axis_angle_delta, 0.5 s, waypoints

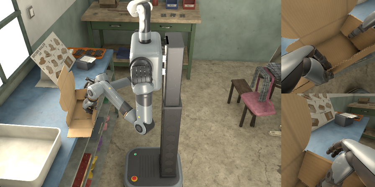R 473 -157 885, 55 16 -82, 21 -98 -5, 85, tips 17 -8 123, 28 93 125, 6 95 124, -17 94 121. L 386 28 890, -29 -28 -91, -96 4 29, 0, tips 17 -37 123, 24 -51 125, 6 -52 125, -13 -52 121. Base. Camera 38 1290 1981, 3 -79 -61, -100 -2 -2

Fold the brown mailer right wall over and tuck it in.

right position: -0.1 0.1 -0.1; rotation: -1.00 0.07 0.01 0.9; gripper: 7.5; thumb: 0.0 0.2 0.1; index: 0.0 -0.8 0.0; middle: 0.0 -1.0 0.0; ring: 0.0 -1.0 0.0
left position: 0.0 0.0 -0.1; rotation: 0.07 0.99 -0.07 0.6; thumb: 0.5 -3.0 -1.4; index: -0.1 1.8 -0.9; middle: 0.0 0.5 -0.3; ring: 0.0 0.4 -0.2
base: 0.0 0.0 0.0
